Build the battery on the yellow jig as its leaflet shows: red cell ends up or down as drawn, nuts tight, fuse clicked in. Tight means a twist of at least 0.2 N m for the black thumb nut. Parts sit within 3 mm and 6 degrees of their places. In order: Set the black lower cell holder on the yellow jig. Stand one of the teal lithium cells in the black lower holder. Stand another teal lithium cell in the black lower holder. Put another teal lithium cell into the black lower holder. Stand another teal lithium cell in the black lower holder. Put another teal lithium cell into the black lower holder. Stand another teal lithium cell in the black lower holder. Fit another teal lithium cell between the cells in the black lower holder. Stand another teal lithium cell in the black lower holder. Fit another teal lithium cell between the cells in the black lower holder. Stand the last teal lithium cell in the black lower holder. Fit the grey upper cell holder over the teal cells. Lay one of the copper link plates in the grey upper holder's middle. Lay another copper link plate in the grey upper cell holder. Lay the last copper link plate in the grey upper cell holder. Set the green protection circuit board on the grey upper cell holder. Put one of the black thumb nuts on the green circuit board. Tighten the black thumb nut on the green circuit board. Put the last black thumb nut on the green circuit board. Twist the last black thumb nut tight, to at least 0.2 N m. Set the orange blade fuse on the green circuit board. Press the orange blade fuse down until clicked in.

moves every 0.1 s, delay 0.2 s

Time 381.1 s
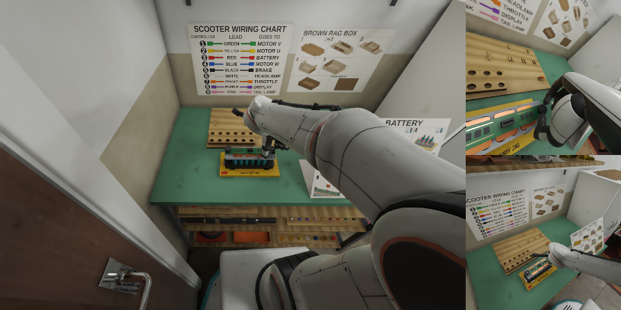C549 R543635373501600502572498569015t523541654i525592656m509561603r486557589l469556580e541531252

Rr500500503l501500502
R500499499500492500500r500500503l501500503
R500499499500478499500r500500502
R501498499500469499500
R501498500501472500500
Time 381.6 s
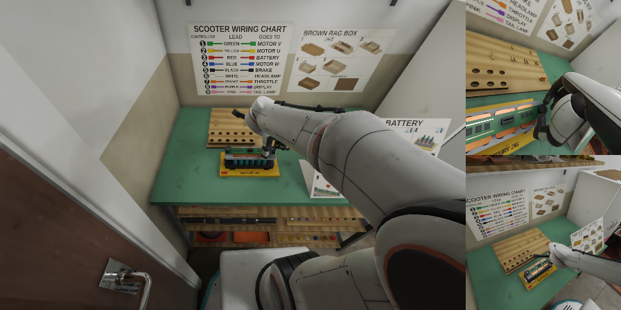C549 R542635373502600501561498580015t524541654i525592656m509561605r486557593l470556584e541532248

R501498500501479501500
R501499500501483501500
R501499500501484501500
R501500499501485501500
R501500500500485501500
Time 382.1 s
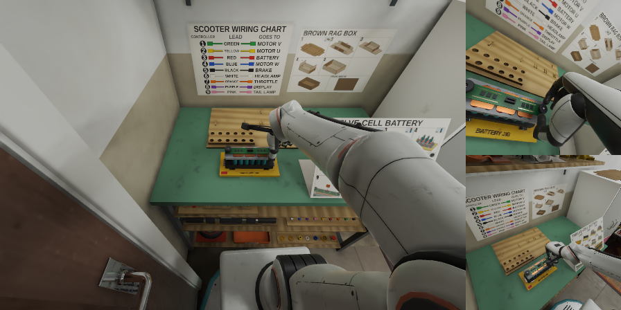C549 R543635373501600502524498597015t524541654i525592656m509561605r486557594l470556584e539533243

R501499500500484500500
R501499500501484501500
R501500500501485501500
R501500500500485501500
R500500500500485501500
